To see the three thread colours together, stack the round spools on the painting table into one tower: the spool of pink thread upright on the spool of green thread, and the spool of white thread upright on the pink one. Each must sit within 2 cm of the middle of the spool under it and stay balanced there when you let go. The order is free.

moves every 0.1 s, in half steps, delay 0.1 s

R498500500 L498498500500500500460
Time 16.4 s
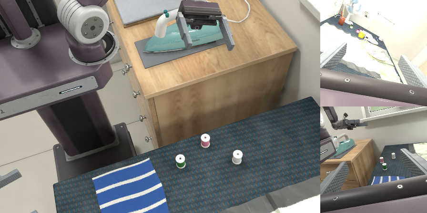C555 R410677319583508555556496417110e350628328 L519667409515507401407469483110e484606460

L495514493508500500460
L493538480522502500460
L491556472535502500500
R498498500 L490562468538502501500
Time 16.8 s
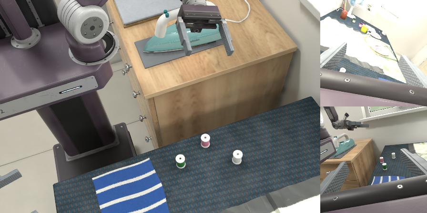C555 R410677319583508555556496417110e350628328 L518674406514520403406471480103e484603457

L489562470538504501463
L489562472539504499500
L491562472539504499500
L491560472538502501500
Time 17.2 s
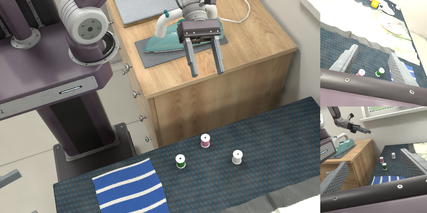C555 R410677319583508555556496417110e351628328 L516688399512546412406477475066e485598448

L491560474538502501500
L489560473539502499500
L491558474539502499500
L491558474538502501500
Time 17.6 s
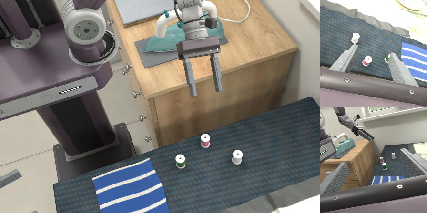C555 R410677319583508555556496417110e351628328 L514701393511569428405485471066e485595437

L490558476538504501500
L490558476537504499500
L490558476537502499500
L490556478538502501500
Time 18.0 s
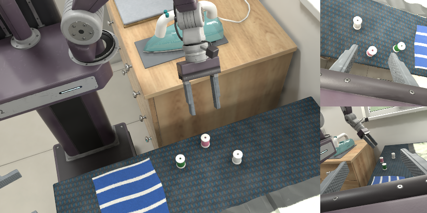C555 R410677319583508555556496417110e350628328 L513714387509586449405493471066e487595423

L490554478536502501500
L492550480535502498500
L494536487525502499500
hold
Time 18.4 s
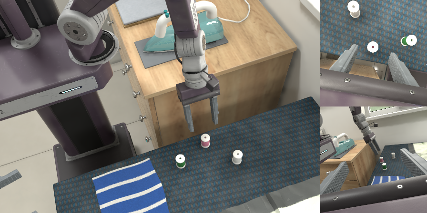C555 R410677319583508555556496417110e350628328 L511725383508595471404500472066e488599409

hold
L498496502500500500500
hold
L500506498
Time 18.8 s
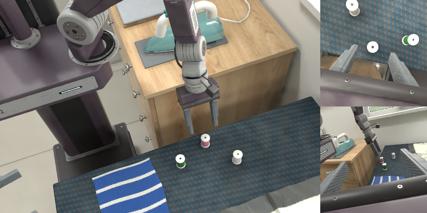C555 R410677319583508555556496417110e350628328 L511725383508596472404500472066e488599408

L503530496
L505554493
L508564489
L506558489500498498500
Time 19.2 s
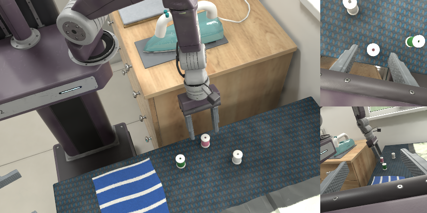C555 R410677319583508555556496417110e350628328 L512735381508596472404499472066e494608405

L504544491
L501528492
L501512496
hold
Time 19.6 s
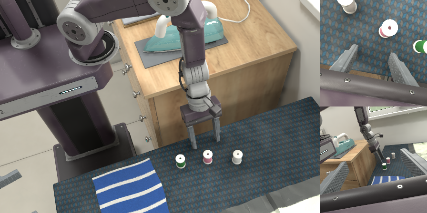C555 R410677319583508555556496417110e350628328 L513742379509596472404500471066e496614402

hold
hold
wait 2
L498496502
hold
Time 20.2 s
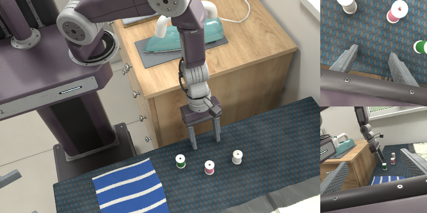C555 R410677319583508555556496417110e350628328 L513742379509596472404500471066e496614403

hold
L498494500
L499472494
L501446482
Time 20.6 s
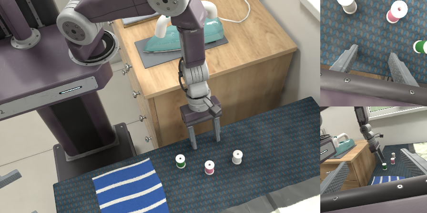C555 R410677319583508555556496417110e350628328 L513741379509596472404500471066e495612402

L500432457498502500500
L496432436498504500500
L493450428
L492472433498502502500
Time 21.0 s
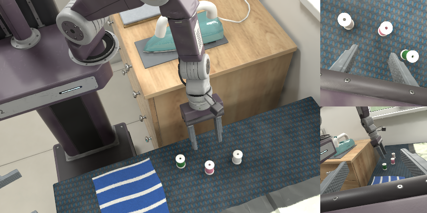C555 R410677319583508555556496417110e350628328 L513729371509595471404501472066e488604400

L495488460
L498494487
hold
hold
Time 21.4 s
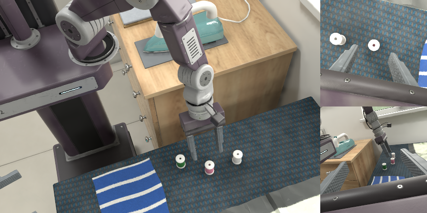C555 R410677319583508555556496417110e350627328 L512726361508595471404500473066e485602395

hold
L501528492
L505554483
L508564481
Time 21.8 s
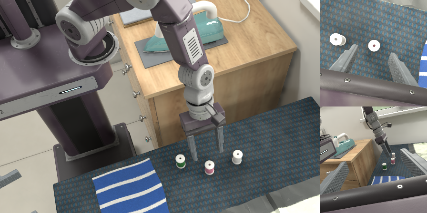C555 R410677319583508555556496417110e350628328 L512730360508595470404500473066e487607393

L507558483
L505544487
L502530490
L501514496
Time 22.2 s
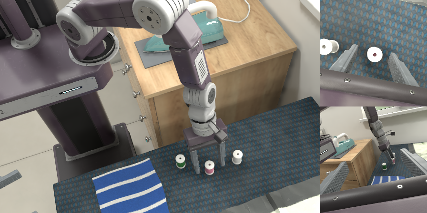C555 R410677319583508555556496417110e350627328 L514741357508595471404499473066e491617389

hold
hold
hold
L498498500500498500460
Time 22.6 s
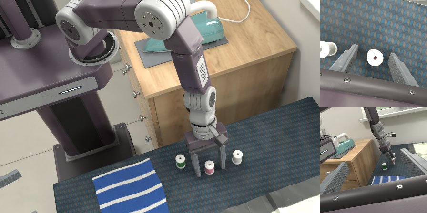C555 R410677319583508555556496417110e350627328 L514742356508595470404500473066e491617389

L498498500500498500460
L498498502500500498460
L498498502500500498478
L498500502500500500500
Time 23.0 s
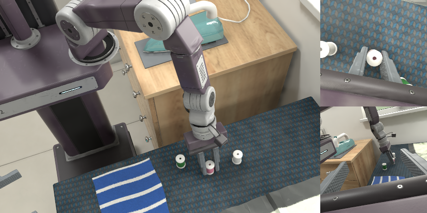C555 R410677319583508555556496417110e350628328 L514742356509595471404500472027e491617388

hold
L497486504500502500500
L495464503500504500500
L482440509500510500500
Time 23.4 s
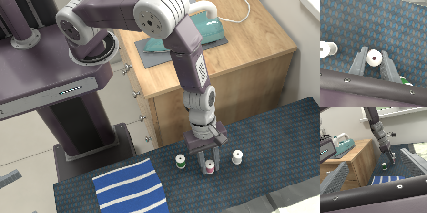C555 R410677319583508555556496417110e350628328 L514739356508595471403500474027e490614389

L462424519500518500500
L439426531500522500500
L419442542500524500500
L415462543500524502500
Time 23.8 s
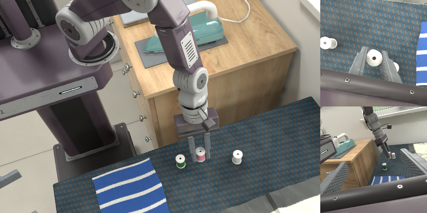C555 R410677319583508555556496417110e350628328 L503724362505595469401501488027e482599395

L426478537500520502500
L448490527502514502500
hold
L491500504
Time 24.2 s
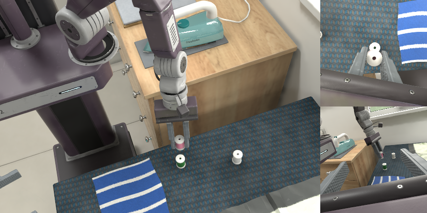C555 R410677319583508555556496417110e351628328 L493721367501595470400500498027e478595397

hold
hold
L500518488498502500500
L500534476
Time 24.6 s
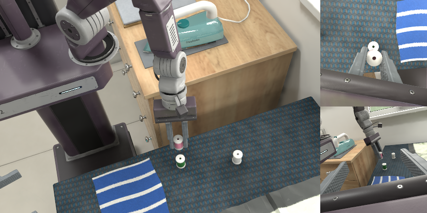C555 R410677319583508555556496417110e350628328 L492723366500595469400500499027e479596396

L500540478
L501536486
L499526494
L500516500
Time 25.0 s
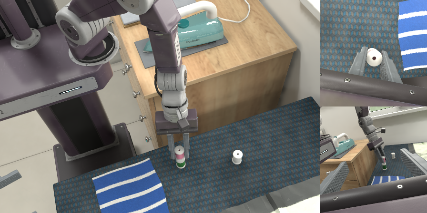C555 R410677319583508555556496417110e350628328 L493731362500595469400500499027e483603391

L500508502
hold
hold
hold
L500502502500500500538
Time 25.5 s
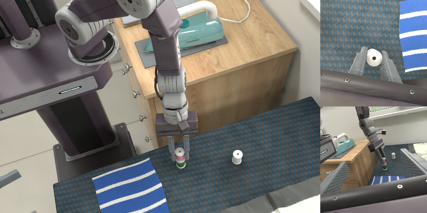C555 R410677319583508555556496417110e350628328 L493732362501595469400500499027e483604391

hold
hold
hold
L498498502
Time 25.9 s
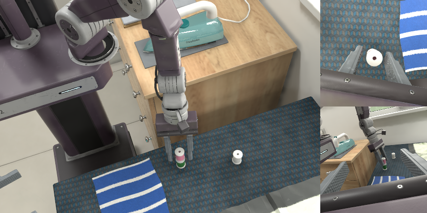C555 R410677319583508555556496417110e350628328 L493732362501595469400500499065e483605390

hold
L497486504
L499464504
L507446505500496500500
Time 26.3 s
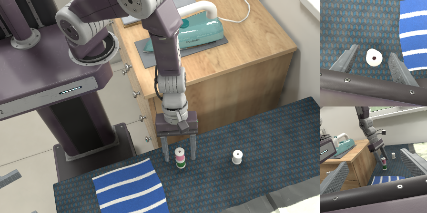C555 R410677319583508555556496417110e350628328 L492730363500595469400500499065e482601392

L519438506500488500500
L543450510500480500500
L571472513500476502500
L591494515500474502500
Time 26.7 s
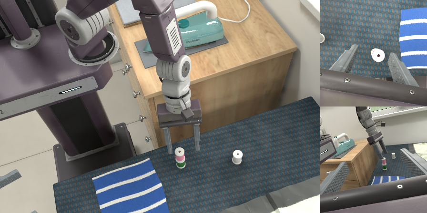C555 R409677319583508555556496417110e350628328 L499719364504595469401500489065e479595398

L599514514500472500500
L599524514500470500500
L597526514500472498500
L585522514500474498500
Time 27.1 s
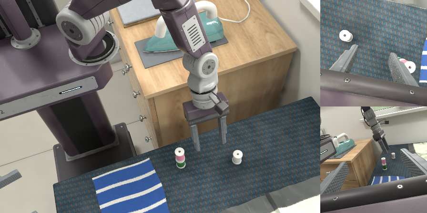C555 R410677319583508555556496417110e350628328 L520722367509595470405499469065e488603401

L569518511498478498500
L546512506498486498500
L520504504
hold
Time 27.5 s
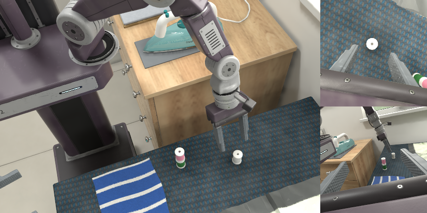C555 R410677319583508555556496417110e350628328 L533726369513595471409499458065e492608402

hold
hold
hold
hold
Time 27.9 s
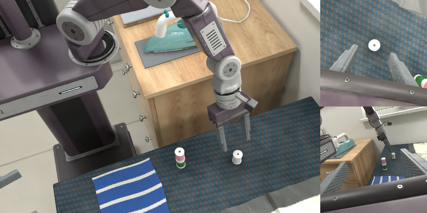C555 R410677319583508555556496417110e350628328 L533726369514595471410500457065e492608402

L504524491
L508552481
L508562479
L507556483500498500500
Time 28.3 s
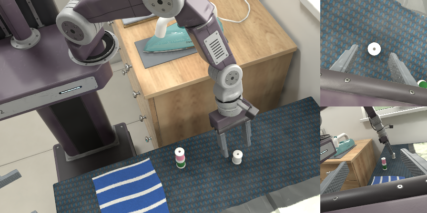C555 R410677319583508555556496417110e350628328 L535735365513595471410500457065e496616399

L507542487
L504528491
L501514496
hold
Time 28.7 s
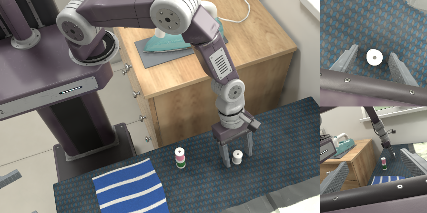C555 R410677319583508555556496417110e350627328 L536742363513595472410500457065e498622397

hold
hold
L498498502500500500460
L498498502500500500460
L498498502500500500460
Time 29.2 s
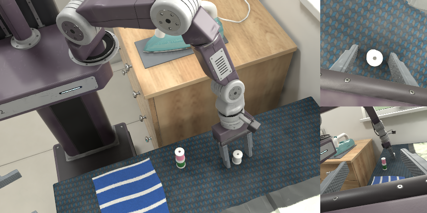C555 R410677319583508555556496417110e350628328 L536742363513595472410500457065e498622397

L498498502500500500460
hold
hold
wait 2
L498484500500502500500
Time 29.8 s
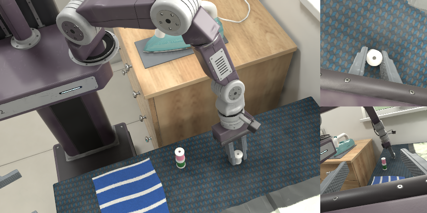C555 R410677319583508555556496417110e350628328 L536742363513595472410500457027e498622397

L498460500500506500500
L491432502500514500500
L483410503500524500500
L460404505500532500500
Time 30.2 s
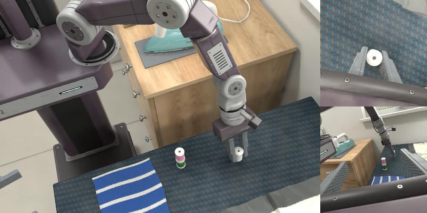C555 R410677319583508555556496417110e350628328 L535732363512595471407500463027e494612399

L431414508500534500500
L409434509500536500500
L394454511502536502500
L386468511502536502500
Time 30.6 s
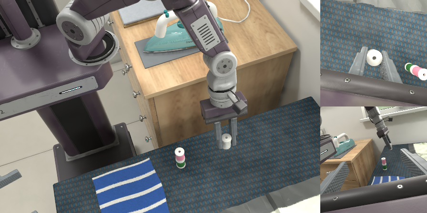C555 R410677319583508555556496417110e350628328 L521716365505595469401501487027e483597402

L384476511500536502500
L394482511500532502500
L412484512500526502500
L439490509500518502500
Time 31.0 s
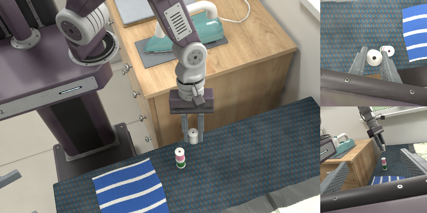C555 R410677319583508555556496417110e351628328 L498711367498595469401501510027e474589403

L471496505500510502500
hold
hold
hold
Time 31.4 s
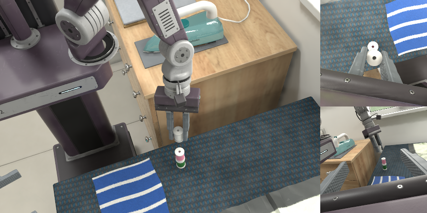C555 R410677319583508555556496417110e350628328 L493711367495595469401500517027e473588403

L498516487
L497534473
L497540475
L499536486
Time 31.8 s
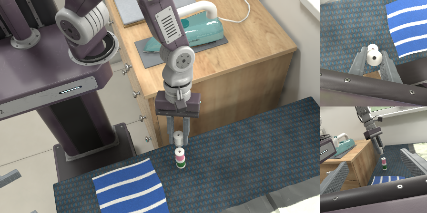C555 R410677319583508555556496417110e350628328 L493716364494595469401500517027e476593398

L499526496498498500500
L500516502
L499506504
hold
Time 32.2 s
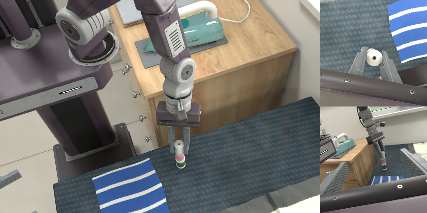C555 R410677319583508555556496417110e350627328 L493721363495595469401500516027e479596396

hold
L498500500500500500540
L498500500500500500540
L500500502500500500540
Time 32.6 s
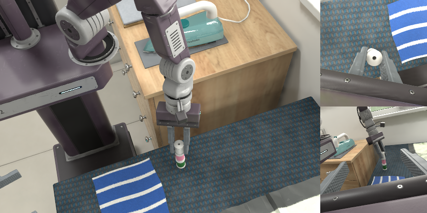C555 R410677319583508555556496417110e350628328 L492721363495595469401500516044e479596396

L500500502500500500540
L500498502500500500540
L498498502500500500532
hold
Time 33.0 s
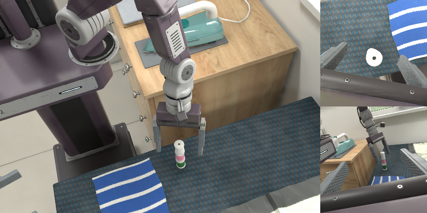C555 R410677319583508555556496417110e350628328 L493721363495595469401500516110e479596396

hold
L500496502
L501480506
L502462513
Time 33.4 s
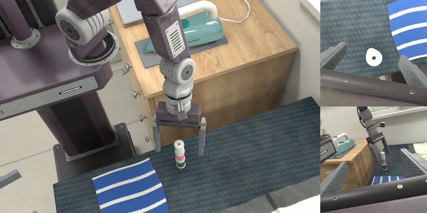C555 R410677319583508555556496417110e350628328 L493720363495595469401500516110e478595397

L500442520
L500430524
L501422527
L503424527
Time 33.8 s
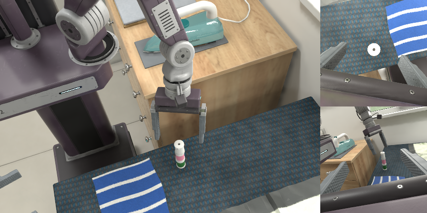C555 R410677319583508555556496417110e350628328 L493706367495595468401500516110e469586405

L501434525
L500450520
L500472512
hold
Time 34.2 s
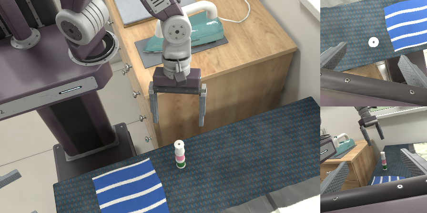C555 R410677319583508555556496417110e351628328 L494695371495595469401500516110e462581412

hold
hold
hold
hold
